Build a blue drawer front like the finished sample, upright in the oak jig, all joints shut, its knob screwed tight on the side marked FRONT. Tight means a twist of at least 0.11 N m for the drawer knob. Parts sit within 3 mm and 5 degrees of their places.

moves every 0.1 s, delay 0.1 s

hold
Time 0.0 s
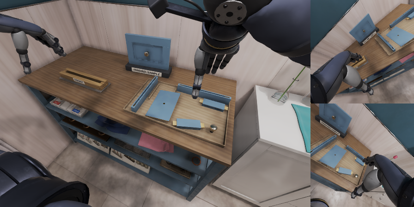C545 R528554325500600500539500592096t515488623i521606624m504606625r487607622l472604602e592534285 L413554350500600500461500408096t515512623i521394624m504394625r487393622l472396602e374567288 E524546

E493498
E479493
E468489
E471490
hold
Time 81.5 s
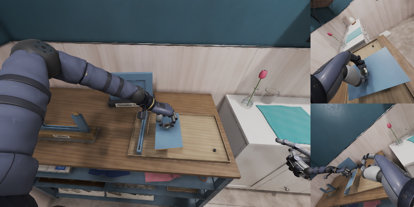C543 R588599296406516531530491595000t533578594i529610621m505540564r490538559l478538555e606607182 L514632353518598492402518490022t515474625i524438625m506437625r490457556l478459551e427539330 E516543

R448488502498491506500e508498508 L509486483489489491500
R448488502498491506500e510498512 L507487486489489491500
R448489502498491506500e512499517 L505488488488489490500
R447489503498491506500e513500522 L503488490488489490500
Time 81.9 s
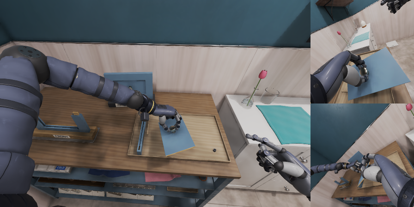C543 R565594297402507518517497598000t533578594i529610621m505540564r490538559l478538555e610605185 L519625345533593482409527469021t515474625i524438625m506436625r490457556l478459551e419542328 E516543

R448490506498493505500 L501489492488489490500
R450494510499495503500 L500490494488490490500
R457497513 L499491496488490490500
R468499513 L499489497488490490500
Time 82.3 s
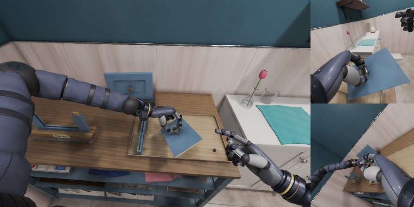C543 R542590299400500506506500600000t533578594i529610621m505540564r490538559l478538555e616606197 L520620341550582472420532450021t515474625i524438625m506436625r490457556l478459551e409551325 E516543

R481500508500500500500 L499489498487491490500
R492500503 L499489498487492489500
L499489498486493489500
L498490499486493490500
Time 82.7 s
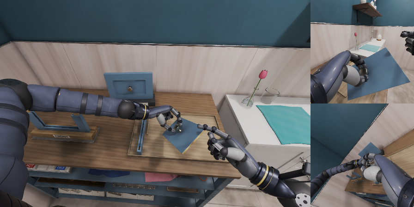C543 R533590302400500505505500600000t533578594i529610621m505540564r490538559l478538555e618607207 L521615340566567466433532433021t515474625i524439625m506436625r490457556l478459551e402562320 E516543

L498490500486493490500
L497489501485494490500
L497489502485495490500
L498488503485495490500
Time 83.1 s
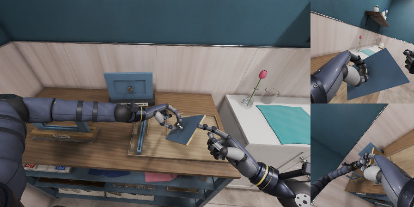C543 R533590302400500506506500600000t533578594i529610621m505540564r490538559l478538555e618606207 L520610340578548461445525421021t515474625i524439625m506436625r490457556l478459551e397570316 E516543

L498487504485495490500
L499485507485496489500
L499483510485496489500
L499480513485497489500
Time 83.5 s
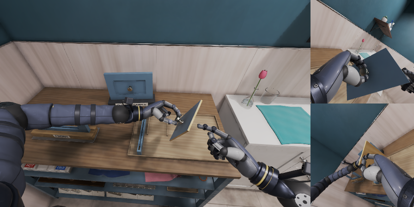C543 R533590302400500506506500600000t533578594i529610621m505540564r490538559l478538555e618606207 L519603342587526458454514413021t515474625i524439625m506436625r490457556l478459551e396574313 E516543

L501480513486497490500
L506481511488497491500
L511487504491498494500
L517493496
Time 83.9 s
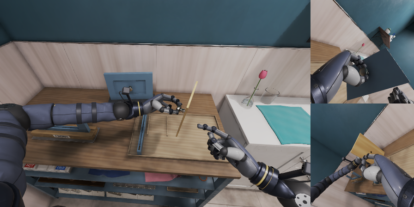C543 R533590302400500506506500600000t533578594i529610621m505540564r490538559l478538555e618606207 L521594348591504459459502409021t515474625i524439625m506436625r490457556l478459551e397576314 E516543

L516498493499500499500
hold
L501500499
hold
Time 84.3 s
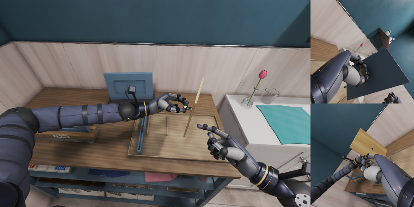C543 R533590302400500506506500600000t533578594i529610621m505540564r490538559l478538555e618606207 L526592346591500460460500409021t515474625i524439625m506436625r490457556l478459551e400580315 E516543

hold
hold
R492499504500500501500
R483499508501499502500
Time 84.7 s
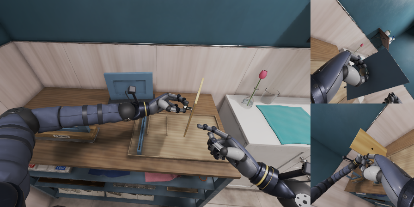C543 R533590302400500506506500600000t533578594i529610621m505540564r490538559l478538555e618606207 L526593346591500460460500409021t515474625i524439625m506436625r490457556l478459551e400580315 E516543

R480498510501499503500
R482497510501500503500
R492489509 L500499500
R503479511
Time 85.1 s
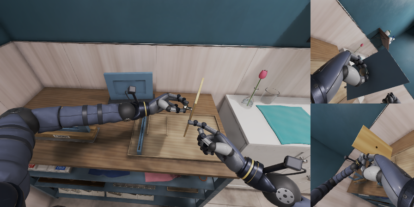C543 R526589305400497504504500600000t533578594i529610621m505540564r490538559l478538555e615611215 L526593346592500460460500408021t515474625i524439625m506436625r490457556l478459551e400580314 E516543

R512470521
R516467532
R519473542
R520483547 Lt502477493i497513495m500508497
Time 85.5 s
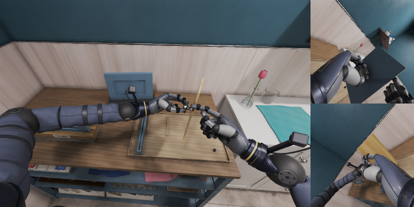C543 R528577315400496505505499600000t533578594i529609621m505540564r490538559l478538555e617609227 L526592346592500460460500408021t515474625i524439625m506437625r490457556l478459551e400580315 E516543

R521496549
R521509548
R518523543
R515534538
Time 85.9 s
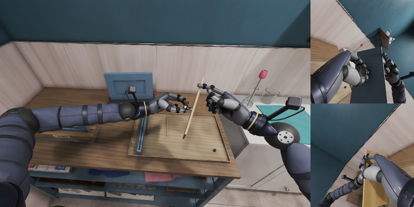C543 R537575336400496504504499600000t533578594i529609621m505540564r490538559l478538555e612611242 L526592346592500460460500408022t514474625i523438625m506436625r490457556l478459551e400580315 E516543

R511543529
R506549519
R500553507
R495553495
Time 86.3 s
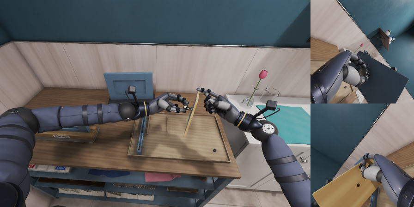C543 R542593349400496504504499600000t533578594i529610621m505540564r490538559l478538555e601618247 L526593346592500460460500408022t514474625i523438625m506436625r490457556l478459551e400580314 E516543

R490550483
R487544473
R483534463e492513462
R480524456
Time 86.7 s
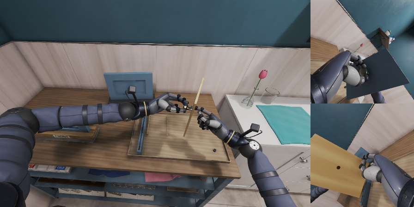C543 R539612345400496505505499600000t533578594i529610621m505540564r490538559l478538555e592627238 L526592346591500460460500409022t514474625i523438625m506436625r490457556l478459551e400580314 E516543

R479511451i500499501
R479499450i500500501
R480485452
R482474457 Lt501477493
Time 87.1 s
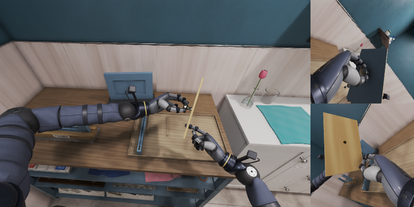C543 R530620323400496505505499600000t533578594i529610621m505540564r490538559l478538555e592629218 L526592346591500460460500409022t514474625i523438625m506436625r490457556l478459551e400580315 E516543

R486463465
R490454473e533477493
R496449485i501499499e538474508
R501446497i501500499e534476520
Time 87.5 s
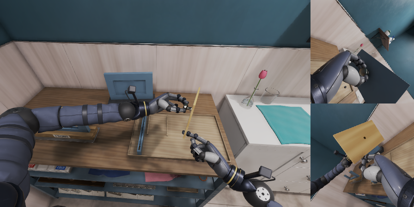C543 R524605307400496505505499600000t533578594i528610622m505540564r490538559l478538555e602622208 L526592346591500460460500409022t514474624i523438625m506436625r490457556l478459551e400580315 E516543

R506447510
R510451520
R514459531
R518467539
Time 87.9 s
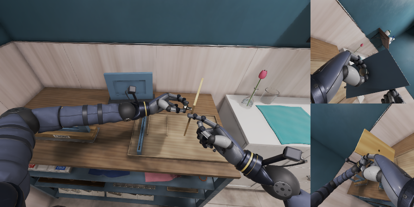C543 R526583310400496505505499600000t533578594i529609621m505540564r490538559l478538555e613614220 L526593346592500460460500408022t513474624i523438625m506436625r490457556l478459551e400580315 E516543

R521479545
R522492549
R521507549
R519518546
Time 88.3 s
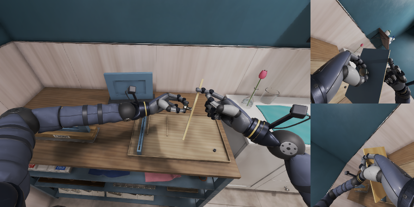C543 R534573329400496504504499600000t533578594i529609621m505540564r490538559l478538555e612612238 L526593346592500460460500408022t513474624i523438625m506436625r490457556l478459551e400580315 E516543

R515530540i499500500
R512540533
R507549522
R503553511
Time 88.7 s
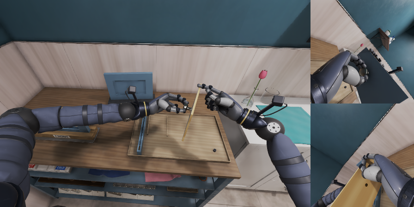C543 R541585347400496504504499600000t533578594i529610621m505540564r490538559l478538555e603617247 L526593346592500460460500408022t513474624i523438625m506436625r490457556l478459551e400580314 E516543

R497553498
R492551487
R487546475
R484538466
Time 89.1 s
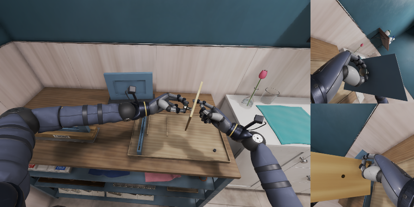C543 R540608347400496505505499600000t533578594i529610621m505540564r490538559l478538555e593625242 L526593346591500460460500409022t513474624i523438625m506436625r490457556l478459551e400580314 E516543

R481527458i500499501 Lt504477493
R479516453i500500501
R479502450e503501454
R479490451
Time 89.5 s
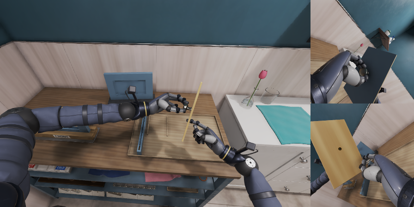C543 R534620333400496505505499600000t533578594i529610621m505540564r490538559l478538555e588630225 L526593346591500460460500409022t514474624i523438625m506436625r490457556l478459551e400580315 E516543

R482477455i501501499
R485466461i501499500
R489456471i501501499
R493450481i500499500
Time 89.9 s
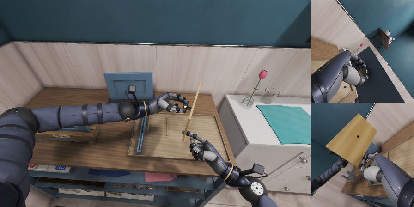C543 R525612311400496505505499600000t533578594i529610621m505540564r490538559l478538555e594627208 L526592346591500460460500409022t514474625i523438625m506436625r490457556l478459551e400580315 E516543

R499447493
R504448504
R506458510
R506471511i500501500
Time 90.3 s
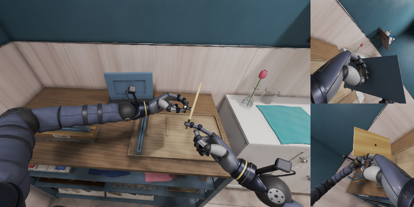C543 R524590307400496505505499600000t533578594i529609621m505540564r490538559l478538555e607619213 L526592346592500460460500408022t514474625i523438625m506436625r490457556l478459551e400580315 E516543

R503486507
R501495502
hold
hold
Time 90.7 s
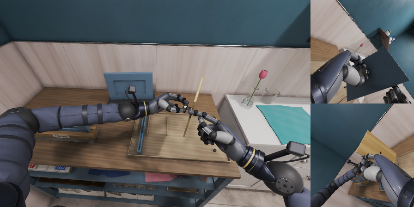C543 R526582310400496505505499600000t533578594i529610622m505540564r490538559l478538555e609618219 L526592346592500460460500408022t514474625i523438625m506436625r490457556l478459551e400580314 E516543

hold
R503493507
R506486515
R512480528 Lt502477493
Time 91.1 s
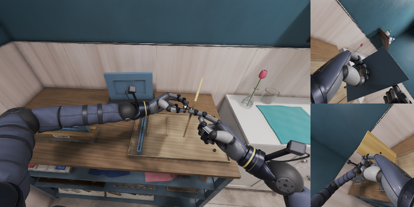C543 R526581311400496505505499600000t533578594i529610622m505540564r490538559l478538555e609617221 L526592346592500460460500408022t514474625i523438625m506436625r490457556l478459551e400580315 E516543

R517479538
R520487545
R521498547
R519510546499500500500
